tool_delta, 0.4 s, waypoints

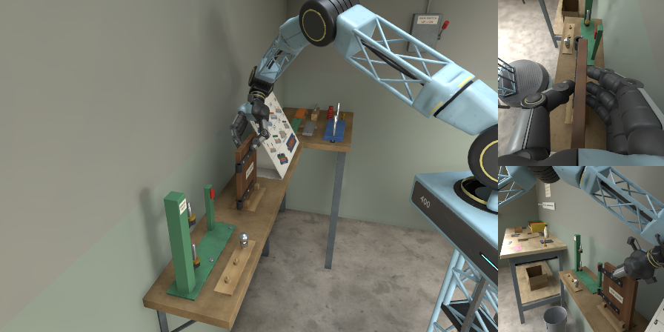R -13 455 1079, -20 68 -71, -96 0 28, 16, tips 0 -21 176, 30 18 178, 0 18 178, -30 18 178. Camera 668, -1 45 89, 100 1 0

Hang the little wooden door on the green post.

R489499510500499499486t500523489i500488494m500489495r500488494
